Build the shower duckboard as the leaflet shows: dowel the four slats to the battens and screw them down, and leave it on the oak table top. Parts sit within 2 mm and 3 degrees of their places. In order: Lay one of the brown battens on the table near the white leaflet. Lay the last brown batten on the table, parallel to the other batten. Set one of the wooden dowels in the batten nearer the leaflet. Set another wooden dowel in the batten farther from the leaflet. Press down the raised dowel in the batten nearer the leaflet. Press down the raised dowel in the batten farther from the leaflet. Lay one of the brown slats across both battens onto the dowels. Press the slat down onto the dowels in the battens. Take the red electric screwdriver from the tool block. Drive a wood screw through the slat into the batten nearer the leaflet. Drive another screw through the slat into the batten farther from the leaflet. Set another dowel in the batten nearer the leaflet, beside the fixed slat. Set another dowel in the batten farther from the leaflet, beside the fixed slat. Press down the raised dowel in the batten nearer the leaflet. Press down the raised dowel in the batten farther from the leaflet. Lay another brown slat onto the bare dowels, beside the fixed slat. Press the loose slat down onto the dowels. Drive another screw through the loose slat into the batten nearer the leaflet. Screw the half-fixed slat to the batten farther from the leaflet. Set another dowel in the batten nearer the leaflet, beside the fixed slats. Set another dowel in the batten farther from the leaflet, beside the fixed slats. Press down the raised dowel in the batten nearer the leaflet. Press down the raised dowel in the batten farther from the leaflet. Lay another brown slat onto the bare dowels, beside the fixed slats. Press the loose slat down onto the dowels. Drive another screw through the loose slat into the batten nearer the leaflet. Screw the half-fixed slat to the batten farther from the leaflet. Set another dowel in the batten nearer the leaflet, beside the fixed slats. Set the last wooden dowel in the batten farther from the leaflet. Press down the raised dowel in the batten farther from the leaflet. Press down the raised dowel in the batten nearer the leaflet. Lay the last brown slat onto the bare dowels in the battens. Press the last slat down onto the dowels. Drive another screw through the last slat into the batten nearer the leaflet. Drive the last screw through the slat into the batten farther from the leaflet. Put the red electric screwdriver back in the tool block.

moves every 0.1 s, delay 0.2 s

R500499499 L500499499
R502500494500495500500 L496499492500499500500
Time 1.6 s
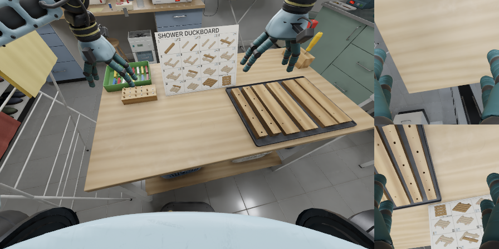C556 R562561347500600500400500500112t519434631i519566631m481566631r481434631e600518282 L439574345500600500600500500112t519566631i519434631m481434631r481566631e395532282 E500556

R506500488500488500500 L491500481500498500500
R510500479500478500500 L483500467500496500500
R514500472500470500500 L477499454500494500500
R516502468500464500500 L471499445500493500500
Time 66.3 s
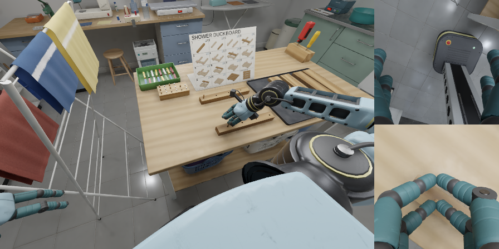C552 R547618349461588528558500581000t519493631i519507631m481506631r481492631e616550278 L407600253500600500572500570112t519566631i519434631m481434631r481566631e384550180 E468553

R467477494500498499500t500463500i500537500m500537500r500464500
R451477491499497499500t500471499i500531499m500531499r500470499
R439481490499497499500t500485498i500519498
R432486489499497499500
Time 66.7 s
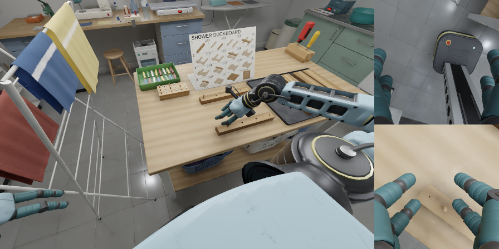C552 R536611348461588527557500582064t519458632i519539633m481539632r481461632e615551284 L407600253500600500572500570112t519566631i519434631m481434631r481566631e384550180 E468553

R429492488500496499500
R428496487500496499500
R429498487500496499500
R432499487500497499500
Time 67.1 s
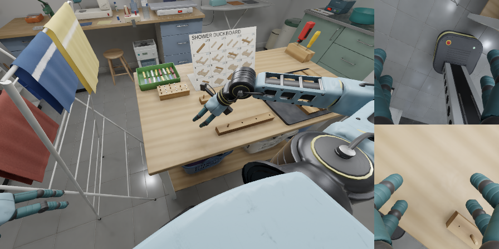C552 R512608344462589524553500585077t519453631i519547631m481547631r481453631e605552306 L407600253500600500572500570112t519566631i519434631m481434631r481566631e384550180 E468553

R439499488500497500500e448501548
R449499490500497500500e452498537
R463499493
R475499495
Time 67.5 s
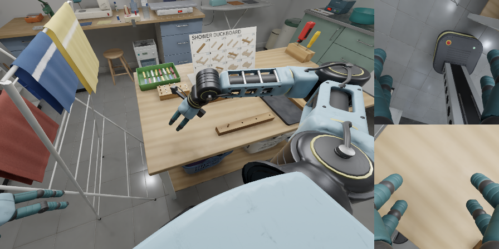C552 R490608340463590522550499586078t519453631i519547631m481547631r481453631e587553324 L407601253500600500572500570112t519566631i519434631m481434631r481566631e385550180 E468553

R487499497500499501500
hold
R499500499
hold
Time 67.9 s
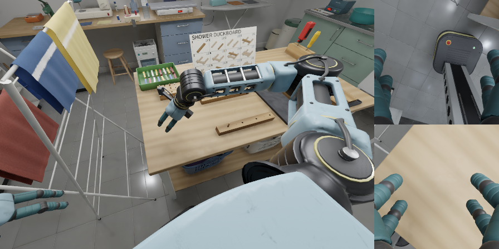C552 R484608339462590522549500587078t519453631i519547631m481547631r481453631e581552328 L407600253500600500572500570112t519566631i519434631m481434631r481566631e385550180 E468553

R500500499500500500500
hold
B500499500
B496492496
B490480490
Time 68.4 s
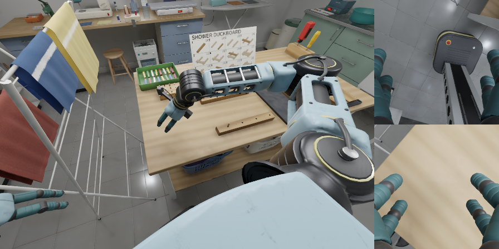C552 R483608338462590522549500587078t519453631i519547631m481547631r481453631e581552328 L407600253500600500572500570112t519566631i519434631m481434631r481566631e385550180 E468553

R505499500 B483467483
B477457477
B474452474
B475452475
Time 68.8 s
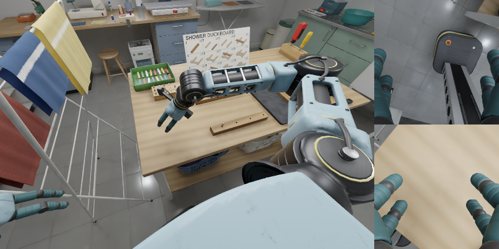C552 R485608339463590522549499587078t519453631i519547631m481547631r481453631e588552327 L408601253500600500572500570112t519566631i519434631m481434631r481566631e389549182 E468553

B477456478
B482465482
B488478488
B496490494
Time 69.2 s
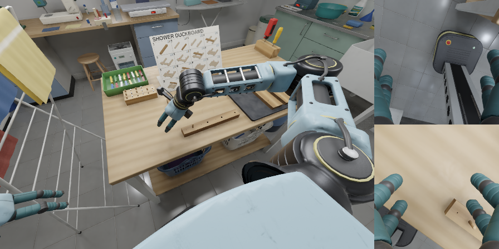C552 R483608338462590522549500587078t519453631i519547631m481547631r481453631e581552327 L406600253499600500572500570112t519566631i519434631m481434631r481566631e385550180 E468553

B505492496
B514483492
B521470486
B528460481
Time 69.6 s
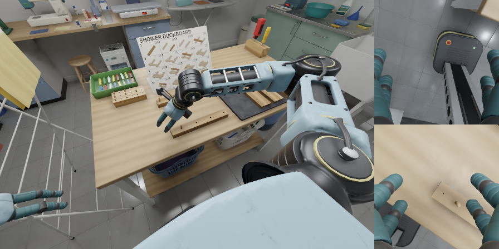C552 R483607339462590522549499587078t519453631i519547631m481547631r481453631e582553331 L407601254500600501572499570112t519566631i519434631m481434631r481566631e385550184 E468553

B532454478
B533451477
B532452478
B530457480
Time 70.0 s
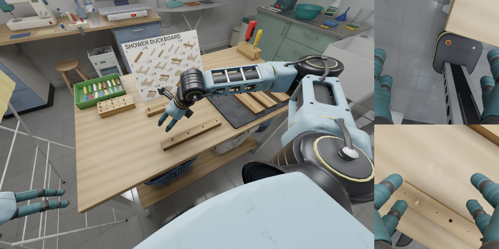C552 R483608339462590521549500587078t519453631i519547631m481547631r481453631e582552329 L407600253500600500572500570112t519566631i519434631m481434631r481566631e385549184 E468553

B524466484
B517476488
B509488494
hold
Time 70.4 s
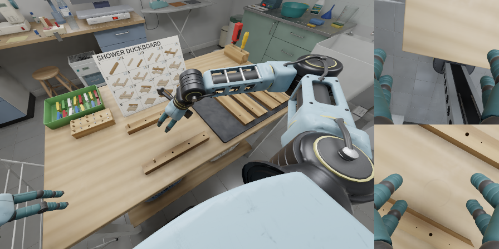C553 R483608338462590521549500587078t519453631i519547631m481547631r481453631e581552327 L407600252500600500572500570112t519566631i519434631m481434631r481566631e384549179 E468553

hold
hold
hold
hold
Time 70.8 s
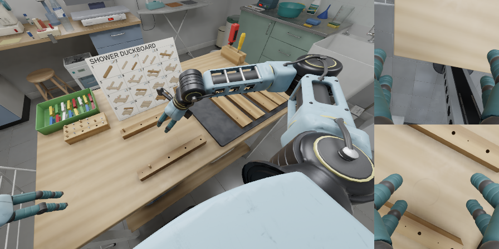C552 R483607338462590522549499587078t519453631i519547631m481547631r481453631e581552328 L407600253500600500572500570112t519566631i519434631m481434631r481566631e385550180 E468553

hold
hold
hold
hold
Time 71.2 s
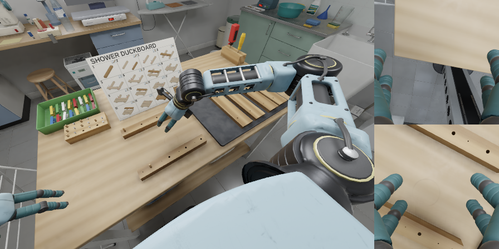C552 R483608338462590521549500587078t519453631i519547631m481547631r481453631e580552327 L407600253500600500572500570112t519566631i519434631m481434631r481566631e384549179 E468553

hold
hold
R488500498
R474499495500499500500
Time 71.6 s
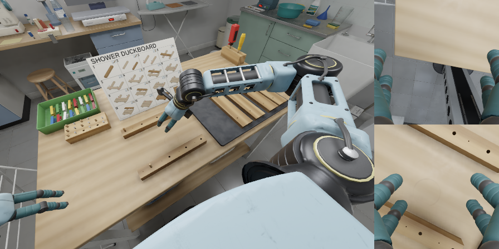C552 R483608339462590522549500587078t519453631i519547631m481547631r481453631e581552328 L407600253500600500572500570112t519566631i519434631m481434631r481566631e385550180 E468553

R456499492500498499500
R444499490499497499500
R436499489499497499500
R433499488500497499500
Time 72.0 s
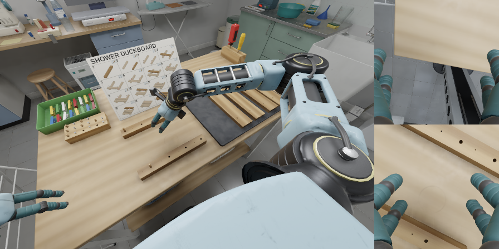C552 R475608337463590521548500588078t519453631i519547631m481547631r481453631e572553331 L407600253500600500572500570112t519566631i519434631m481434631r481566631e384550180 E468553

R432500487500497500500e429498504
R432501487500496500500e431498497
R435507489500496500500e433504491
R439512489500497500500e437509486
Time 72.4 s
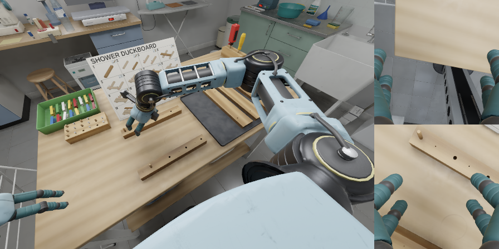C552 R452608333464591518545500589078t519453631i519547631m481547631r481453631e548553335 L407600253500600500572500570112t519566631i519434631m481434631r481566631e385549180 E468553

R447517491500498500500e448510484
R456516492500498501500
R469513494500498501500
R479508496
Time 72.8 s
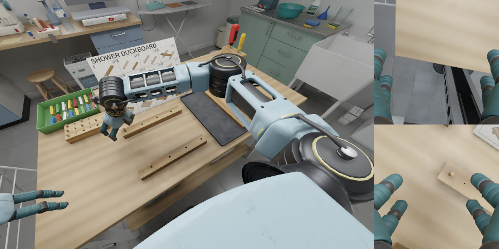C552 R428612329465592516541500591078t519453631i519547631m481547631r481453631e522555330 L407600253500600500572500570112t519566631i519434631m481434631r481566631e385550180 E468553

R490504498
hold
hold
R501500500
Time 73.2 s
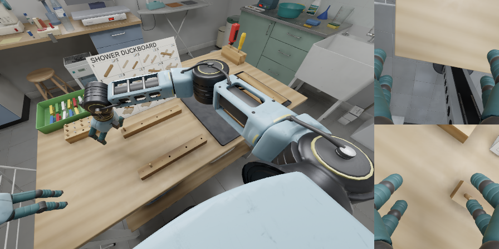C552 R421615328465592515540500592078t519453631i519547631m481547631r481453631e517556327 L407599253500600500572500570112t519566631i519434631m481434631r481566631e385549180 E468553

hold
R501501500
R502505501
R502510501
R502513501
